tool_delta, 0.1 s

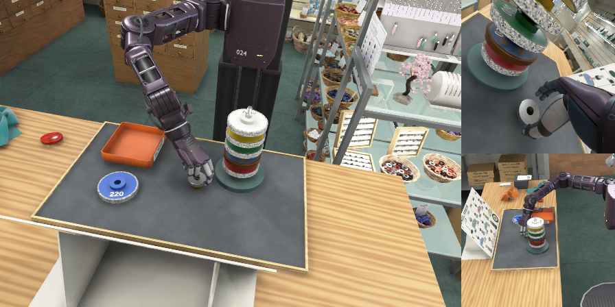R -29 608 602, 0 100 0, 79 0 -61, 58, tips 12 4 104, 20 75 105, 5 74 105, -8 34 53, -18 32 49. Base. Camera 661, 6 66 75, 100 -10 0

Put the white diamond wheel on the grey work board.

R495497469500500500501t500500500i500500500m500500500r500500501l500500500 B500500500
